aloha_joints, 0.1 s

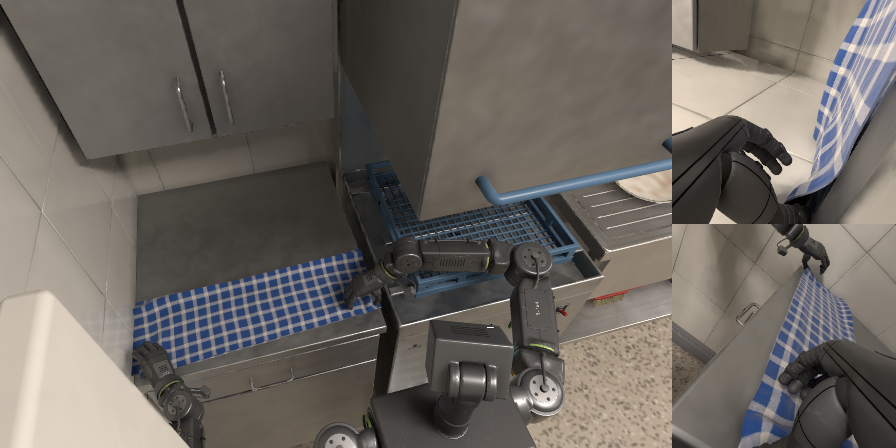R joints 97 30 -90 106 107 -52 -14, 440 47 88, -2 8 -100, 7 99 7, 59, tips 13 1 104, 18 73 106, 3 72 106, -11 74 103, -24 75 92. L joints 103 118 -108 119 2 -31 55, 420 602 94, 50 58 -64, -79 0 -62, 38, tips 12 -15 104, 18 -66 105, 4 -65 105, -11 -63 102, -24 -65 93. Torso joints 562. Camera -178 266 1188, 63 -15 -76, -25 -97 -1
[1.797, 2.054, -1.890, 2.080, 0.044, -0.536, 0.954, 0.47, 0.012, -0.015, 0.104, 0.018, -0.066, 0.105, 0.004, -0.065, 0.105, -0.011, -0.063, 0.102, -0.024, -0.065, 0.093, 1.698, 0.525, -1.573, 1.843, 1.873, -0.899, -0.236, 0.73, 0.013, 0.001, 0.104, 0.018, 0.073, 0.106, 0.003, 0.072, 0.106, -0.011, 0.074, 0.103, -0.024, 0.075, 0.092, 0.562]

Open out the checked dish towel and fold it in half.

[1.798, 2.053, -1.893, 2.078, 0.042, -0.534, 0.956, 0.53, 0.013, -0.011, 0.104, 0.018, -0.066, 0.105, 0.003, -0.067, 0.104, -0.011, -0.066, 0.102, -0.023, -0.068, 0.092, 1.698, 0.524, -1.573, 1.842, 1.872, -0.899, -0.236, 0.78, 0.013, 0.002, 0.104, 0.017, 0.077, 0.105, 0.003, 0.076, 0.106, -0.010, 0.076, 0.102, -0.024, 0.077, 0.091, 0.562]
